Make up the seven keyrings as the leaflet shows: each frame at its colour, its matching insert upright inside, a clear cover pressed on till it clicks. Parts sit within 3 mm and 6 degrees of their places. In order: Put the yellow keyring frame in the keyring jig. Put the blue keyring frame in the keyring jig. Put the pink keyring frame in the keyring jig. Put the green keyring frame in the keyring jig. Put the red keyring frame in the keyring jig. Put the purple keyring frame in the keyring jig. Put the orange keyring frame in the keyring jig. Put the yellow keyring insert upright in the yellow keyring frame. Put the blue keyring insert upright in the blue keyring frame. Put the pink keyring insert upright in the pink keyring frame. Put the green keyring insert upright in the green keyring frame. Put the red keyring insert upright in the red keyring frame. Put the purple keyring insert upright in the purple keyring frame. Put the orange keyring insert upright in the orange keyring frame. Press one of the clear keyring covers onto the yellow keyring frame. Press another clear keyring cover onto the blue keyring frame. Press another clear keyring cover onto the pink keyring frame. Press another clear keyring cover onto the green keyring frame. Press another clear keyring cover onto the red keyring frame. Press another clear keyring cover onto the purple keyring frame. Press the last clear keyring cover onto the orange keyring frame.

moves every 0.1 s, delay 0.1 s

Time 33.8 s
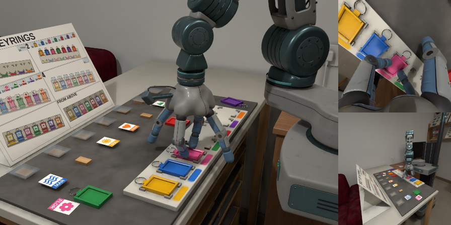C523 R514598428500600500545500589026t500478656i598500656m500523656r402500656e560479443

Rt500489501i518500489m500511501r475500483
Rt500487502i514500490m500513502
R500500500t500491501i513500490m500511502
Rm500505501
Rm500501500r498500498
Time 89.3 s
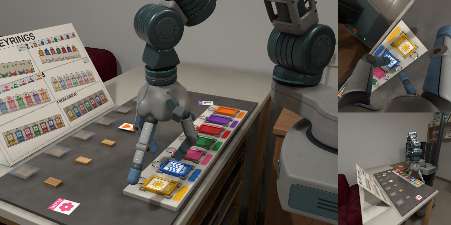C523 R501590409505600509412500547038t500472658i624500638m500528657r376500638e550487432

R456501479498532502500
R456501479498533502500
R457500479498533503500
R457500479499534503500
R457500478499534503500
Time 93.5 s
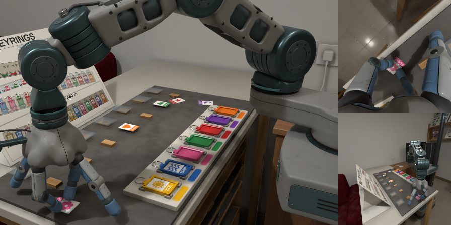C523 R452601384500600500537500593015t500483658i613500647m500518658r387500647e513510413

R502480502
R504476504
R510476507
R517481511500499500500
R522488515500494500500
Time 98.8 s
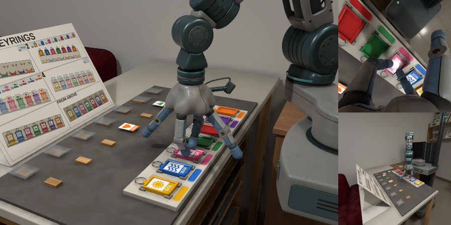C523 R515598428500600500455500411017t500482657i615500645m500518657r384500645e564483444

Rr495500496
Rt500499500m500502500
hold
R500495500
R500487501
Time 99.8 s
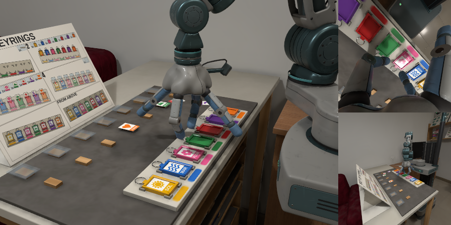C523 R513588438500600500454500411039t500471657i624500638m500529657r376500638e570481449

R488500555499527499500
R488500556499531499500
R488500555499532498500
R488501555499532499500e488513523
R488501555499532499500
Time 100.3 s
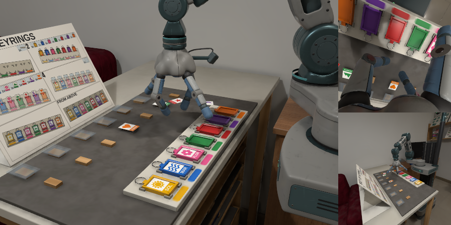C523 R507588464502600497422500438039t500471657i624500638m500529657r376500638e565484458

R489500555499532500500
R488500555498532500500
R488502554498532500500
R490504553499532500500
R491508544499531501500
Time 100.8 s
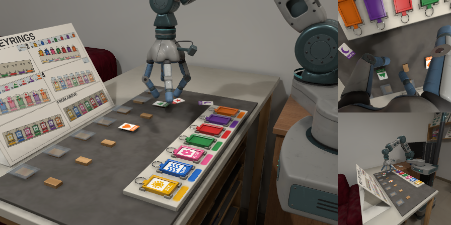C523 R501588493501600492400500493039t500471657i624500638m500529657r376500638e558491473

R493513532499530501500
R495514521499523501500
R497512512500513501500
R499507505501506501500
R500503501
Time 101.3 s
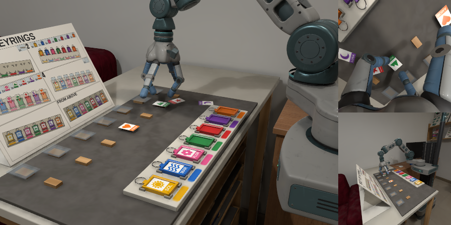C523 R497594512496599490410501543039t500471657i624500638m500529657r376500638e553498482

hold
hold
hold
hold
R500507500
R500513500499500500500
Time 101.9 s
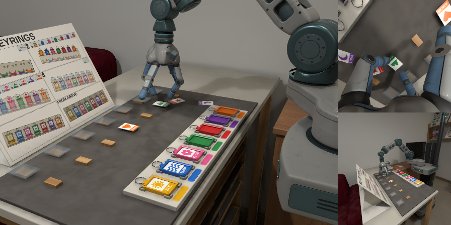C523 R497595512495599491410500545039t500471657i624500638m500529657r376500638e553498482

R499514500
R499510501
R500506501
hold
hold
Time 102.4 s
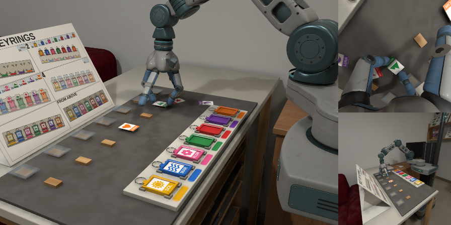C523 R497601513495599490410500545039t500471657i624500638m500529657r376500638e551500483

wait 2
Rt500505500m500495500
hold
Rt500505500m500495500
Rt500505500m500495500
Rt500505500m500495500
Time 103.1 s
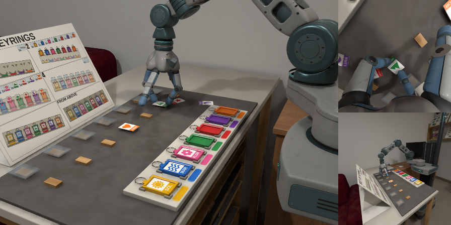C523 R497600513495599490410500545030t500475657i624500638m500525657r376500638e551500483

Rt500501499m500498499
Rt500503498i497500503m500494497r502500502
Ri494500505r504500504
Ri493500506r505500504
Ri494500505m500495498r504500504
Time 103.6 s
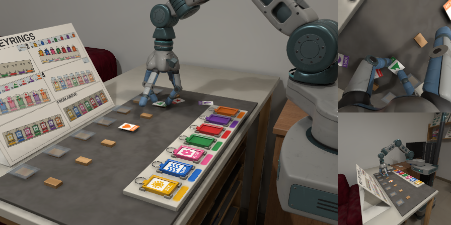C523 R497600513495599490410500545029t500476658i620500641m500524658r378500640e551500483

Ri494500505r504500503
Ri495500504r505500504
hold
R500495499i499500500r504500503
R500487499
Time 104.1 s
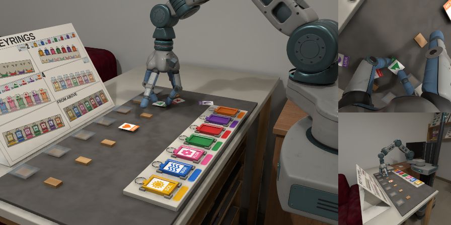C523 R497600513495599490410500545029t500476658i613500647m500524658r385500646e551500483

R502478494i499500500
R507471484
R512474470i499500501r502500501
R516485458
R518495452
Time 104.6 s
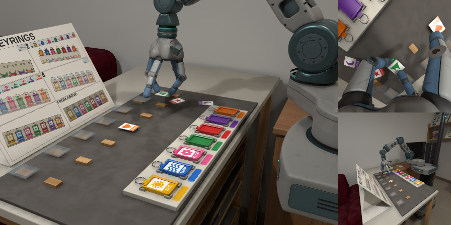C523 R500589503495599491411499545029t500476658i612500647m500524658r388500647e557493477

R519499450e523485477
R520500450
R520500450
R519500450
R519500450
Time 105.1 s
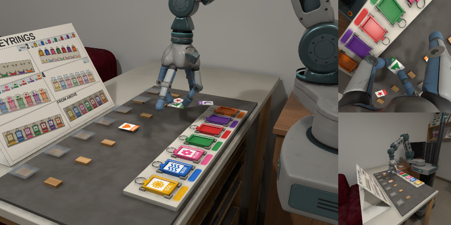C523 R510588477495599491411499545029t500476658i612500648m500524658r389500648e569484464

R519500451
R518500452
R516502457
R514505464
R511508473
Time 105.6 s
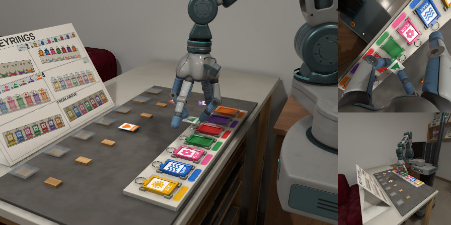C523 R519589454495599491411499545029t500476658i612500648m500524658r389500648e579479455

R508509481
R505509488
R502507493500499500500
R501504497
hold
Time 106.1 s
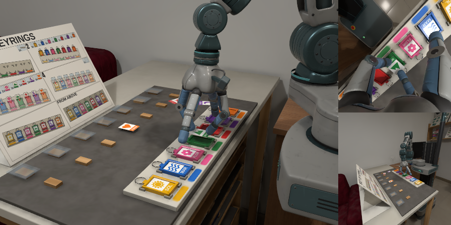C523 R523593445495599491410500544029t500476658i612500648m500524658r389500648e578479453

hold
hold
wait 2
R500506500
R501511500
R501511500
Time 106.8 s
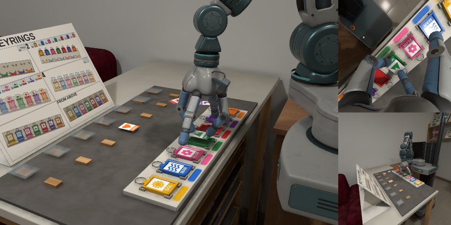C523 R523594445495599491410500544029t500476658i612500648m500524658r389500648e577479453

R500508500
R500504500
hold
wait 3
Rt500503499i501500500r499500499
Rt500500499i505500496m500499499r494500496
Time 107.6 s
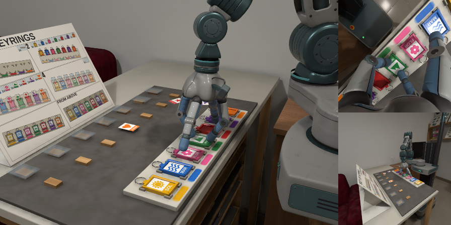C523 R523598445495599491410500544029t500476658i612500648m500524658r389500648e575480453

Rt500497500i510500492m500502500r490500493
Rt500496500i508500493m500504500r489500491
Ri506500495
Rt500497500i504500496m500504500
R500501500t500496501
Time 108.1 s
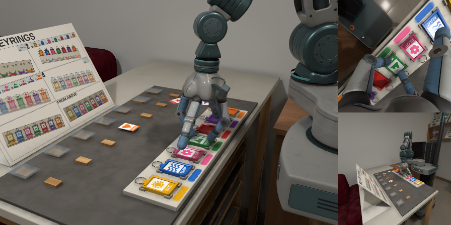C523 R523598445495599491410500544032t500474657i622500640m500525657r377500639e575480453

Rm500504501
R500496500m500504501
R500489500t500497501
R498481509t500499500m500501500
R496476523t500501500m500499500
R494480537500501499500
